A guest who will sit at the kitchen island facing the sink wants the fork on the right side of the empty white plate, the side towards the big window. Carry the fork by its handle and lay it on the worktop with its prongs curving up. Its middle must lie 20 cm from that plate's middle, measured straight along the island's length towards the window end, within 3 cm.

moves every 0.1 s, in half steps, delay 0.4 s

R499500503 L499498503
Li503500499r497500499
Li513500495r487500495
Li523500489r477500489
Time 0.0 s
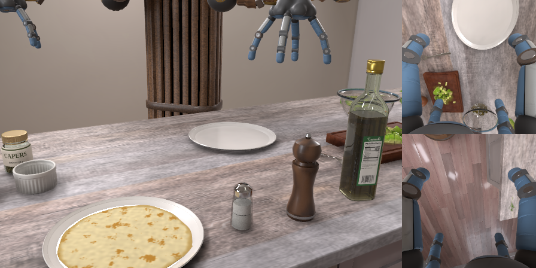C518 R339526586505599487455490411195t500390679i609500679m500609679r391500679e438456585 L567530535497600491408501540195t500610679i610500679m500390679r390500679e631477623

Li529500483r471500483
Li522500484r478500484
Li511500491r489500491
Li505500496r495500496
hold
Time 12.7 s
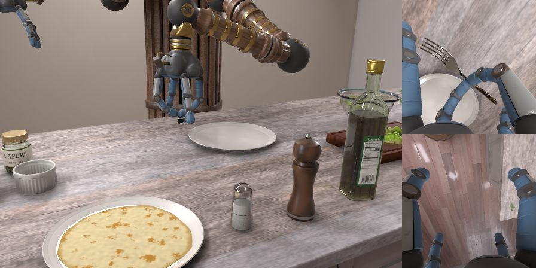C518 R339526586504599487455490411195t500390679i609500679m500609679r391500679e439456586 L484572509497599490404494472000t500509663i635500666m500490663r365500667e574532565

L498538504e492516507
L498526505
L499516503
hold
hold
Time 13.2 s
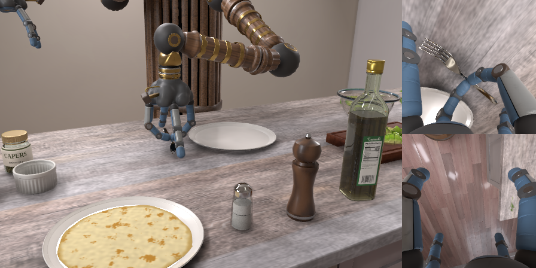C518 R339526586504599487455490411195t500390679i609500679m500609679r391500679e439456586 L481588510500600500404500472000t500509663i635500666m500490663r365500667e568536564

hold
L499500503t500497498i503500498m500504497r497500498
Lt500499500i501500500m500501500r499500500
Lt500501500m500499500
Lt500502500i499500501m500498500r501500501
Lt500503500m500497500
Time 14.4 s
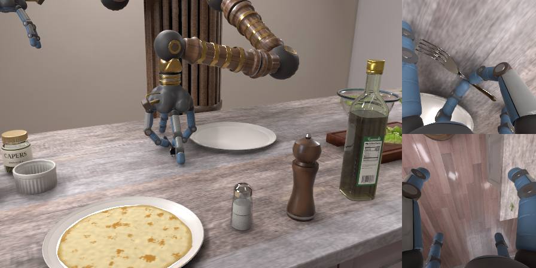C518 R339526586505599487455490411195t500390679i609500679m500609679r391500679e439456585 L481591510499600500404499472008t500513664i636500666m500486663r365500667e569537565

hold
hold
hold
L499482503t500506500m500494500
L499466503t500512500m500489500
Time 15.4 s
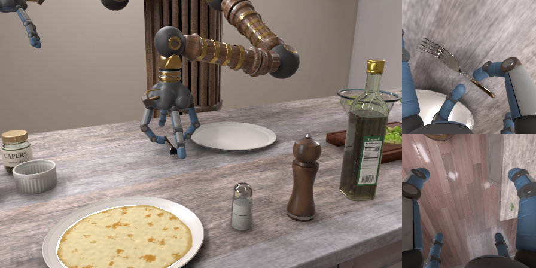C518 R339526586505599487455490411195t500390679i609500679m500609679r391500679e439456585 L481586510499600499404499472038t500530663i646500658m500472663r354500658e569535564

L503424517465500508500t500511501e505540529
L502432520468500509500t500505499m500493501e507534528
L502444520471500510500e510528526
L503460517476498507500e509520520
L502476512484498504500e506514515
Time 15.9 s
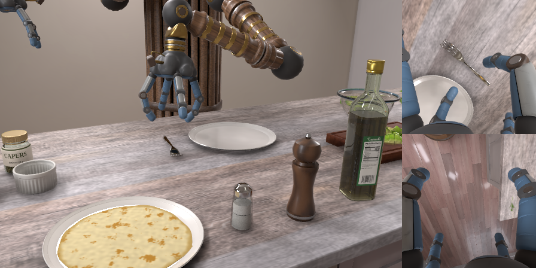C518 R339526586505599487455490411195t500390679i609500679m500609679r391500679e439456586 L481565512492596474405485475093t500557680i646500658m500445678r354500658e573541570

L499488507e501506506
hold
hold
hold
hold
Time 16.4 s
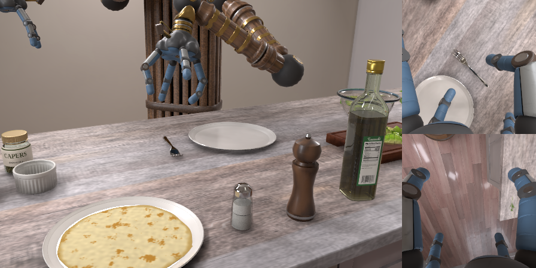C518 R339526586505599487455490411195t500390679i609500679m500609679r391500679e439456585 L482553515486588454406473478099t500559679i646500658m500441679r354500658e576546576

hold
L499500503
hold
hold
hold
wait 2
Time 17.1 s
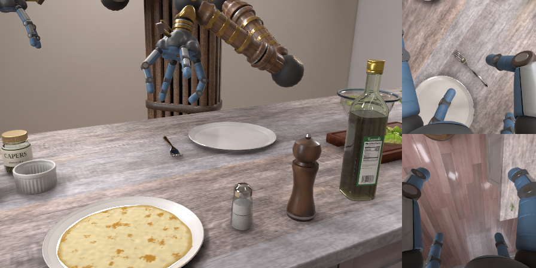C518 R339526586504599487455490411195t500390679i609500679m500609679r391500679e439456585 L482553515486588454406474478099t500559679i646500658m500441679r354500658e576546575

hold
hold
L498498504
hold
hold
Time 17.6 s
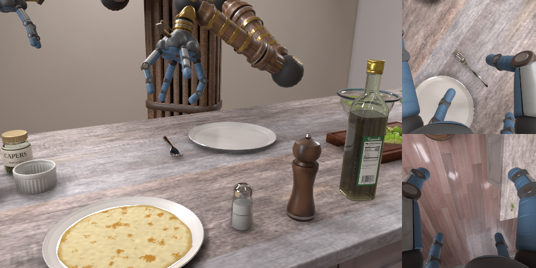C518 R339526586505599487455490411195t500390679i609500679m500609679r391500679e439456585 L482553515486588454406474478099t500559679i646500658m500441679r354500658e576546576

hold
hold
hold
hold
hold
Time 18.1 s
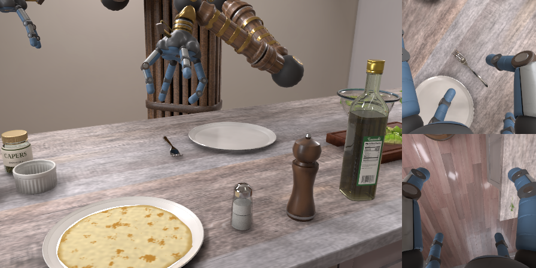C518 R339526586505599487455490411195t500390679i609500679m500609679r391500679e439456585 L482553515486588454406474478099t500559679i646500658m500441679r354500658e576546576

done
